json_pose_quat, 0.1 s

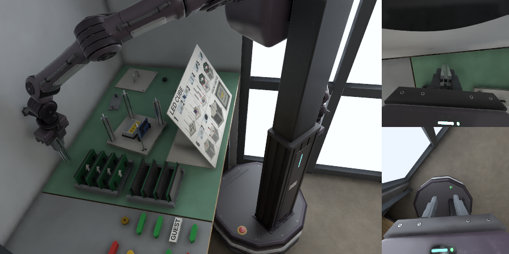R -40 -258 592, 0 0 -100, -100 0 0, 40. L 374 718 937, 17 10 -98, 50 -86 0, 20. Base. Camera -521 695 1724, 59 -37 -72, -59 -80 -8
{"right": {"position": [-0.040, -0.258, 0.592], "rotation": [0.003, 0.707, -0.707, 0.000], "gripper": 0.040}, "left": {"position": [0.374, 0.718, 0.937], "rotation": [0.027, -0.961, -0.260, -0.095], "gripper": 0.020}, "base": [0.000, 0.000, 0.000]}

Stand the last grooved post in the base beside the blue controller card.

{"right": {"position": [-0.040, -0.259, 0.591]}, "left": {"position": [0.358, 0.689, 0.971], "rotation": [0.018, -0.980, -0.175, -0.096], "gripper": 0.000}}
